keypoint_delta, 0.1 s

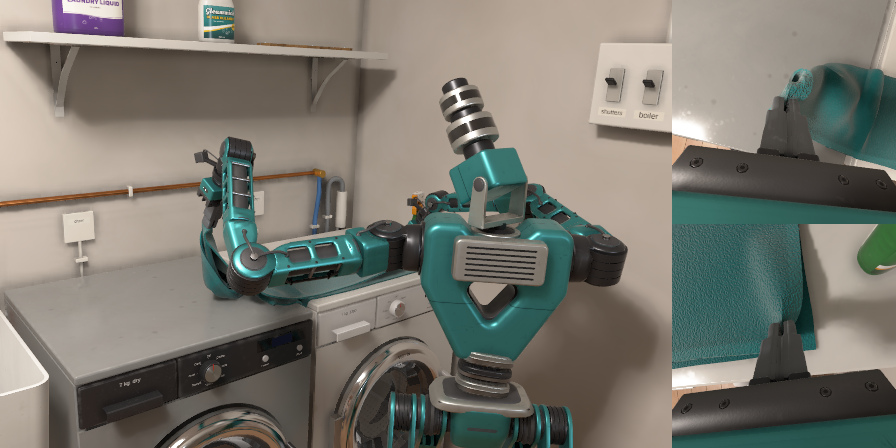R 244 562 1820, -33 87 37, 74 0 67, 3. L -286 386 1434, -36 86 35, 69 -1 72, 4. Camera 627, 1 26 97, 100 -4 0

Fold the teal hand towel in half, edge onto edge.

R500487500503500503497500497 L500488500497500497503500503
